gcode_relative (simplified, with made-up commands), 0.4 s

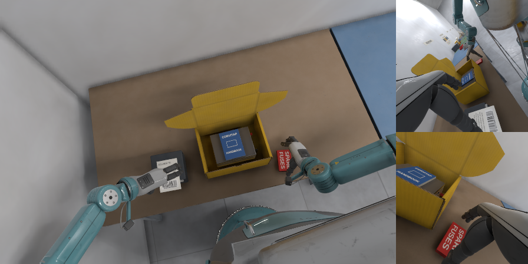R 327 -132 43, 5 20 -98, 98 -19 1, 96, tips 15 -10 124, 21 104 125, 4 104 125. L 318 295 202, 13 -13 -98, -32 93 -17, 96, tips 15 12 123, 21 -106 124, 4 -106 125. Base. Camera 131 133 1096, 34 2 -94, -22 -97 -10

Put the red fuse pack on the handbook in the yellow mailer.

T1 G91 G1 X0.2 Y1.0 Z-25.0 A0.0 B0.0 C0.0 S85.7
T1 M100 (thumb) -0.6 7.0 0.1
T1 M100 (index) 0.0 -6.6 0.8
T1 M100 (middle) 0.0 -9.4 0.7
